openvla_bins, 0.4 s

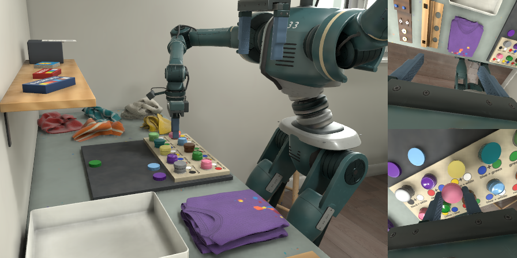R -67 13 1227, -3 95 30, -16 -30 94, 40. L 127 -153 679, -2 96 29, -36 -28 89, 110. Base. Camera 1213, 2 -96 -30

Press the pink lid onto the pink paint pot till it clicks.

180 153 86 128 128 128 66 128 128 128 128 128 128 255 128 128 128
